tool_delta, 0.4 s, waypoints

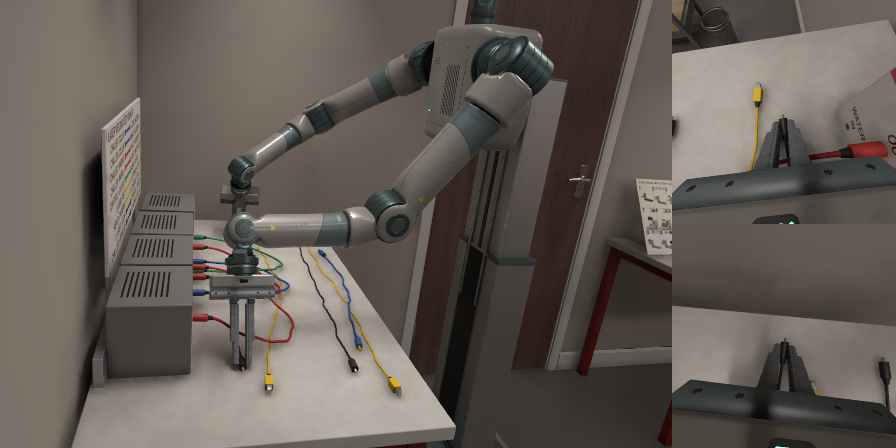R -295 580 1795, -10 87 49, 98 0 19, 14. L -128 580 918, 13 87 -48, -96 0 -26, 14. Base. Camera 598, 3 29 96, 99 -11 0

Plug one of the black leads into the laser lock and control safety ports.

R525500445505500491486 L488499458498500504486 B500500500
